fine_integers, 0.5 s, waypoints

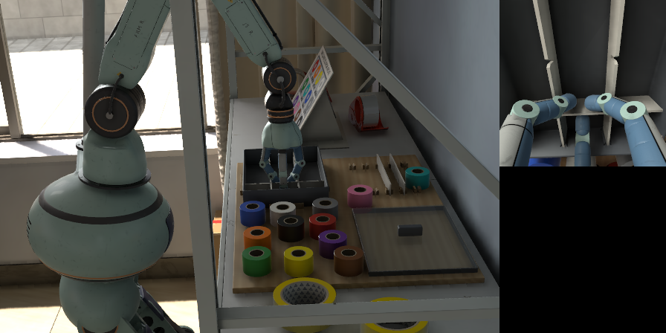R 333 -96 44, 0 -7 -100, 73 -68 4, 16, tips 0 -17 146, 11 5 144, -16 9 146. Base. Camera -1 -1599 736, 15 91 -39, 98 -19 -5
33277,-9619,4361,28269,12251,-473,1602,0,-1733,14593,1120,516,14446,-1598,905,14615,0,0,0

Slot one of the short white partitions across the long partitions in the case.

33468,-9637,6595,28208,12212,-368,2481,0,-1820,14591,2126,1371,14825,-1558,872,14668,-30,-40,1
